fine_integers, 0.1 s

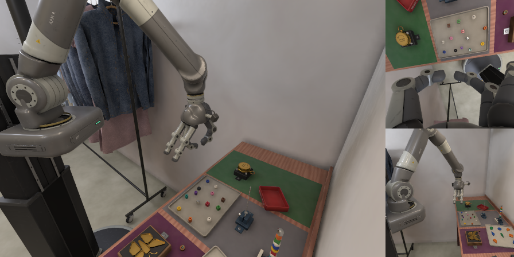R 576 61 1080, 8 -1 -100, -78 -63 -6, 17, tips 0 -21 158, 30 124 157, 0 19 160, -30 124 157. Base. Camera 588 -534 1431, -6 90 -42, 100 6 0
57560,6085,108020,-28088,13420,-1219,1704,0,-2145,15772,3034,12434,15711,0,1889,16019,-3034,12434,15710,0,0,0

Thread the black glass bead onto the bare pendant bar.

57729,3778,103306,-27773,15395,-59,1667,0,-2092,15762,3034,12425,15777,0,1918,16034,-3034,12426,15776,-12,0,0
